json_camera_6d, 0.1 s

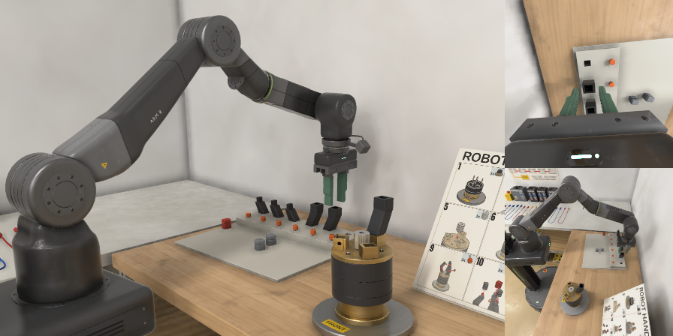R 205 76 1399, 1 97 22, -74 16 -65, 37. Base. Camera 466, -4 -98 -19
{"arm": {"position": [0.205, 0.076, 1.399], "rotation": [0.672, 0.158, -0.723, -0.740, 0.161, -0.653], "gripper": 0.037}, "base": [0.000, 0.000, 0.000]}

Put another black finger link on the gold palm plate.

{"arm": {"position": [0.205, 0.095, 1.403], "rotation": [0.672, 0.158, -0.723, -0.740, 0.161, -0.653], "gripper": 0.037}, "base": [0.000, 0.000, 0.000]}
